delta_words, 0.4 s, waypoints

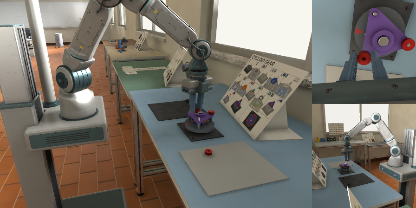R 152 328 801, 0 100 0, 87 0 50, 24. Base. Camera 441, 0 36 93, 100 1 0

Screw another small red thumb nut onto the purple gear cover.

R left 6 up 7 away 40 ccw 50 close 24 B500500500
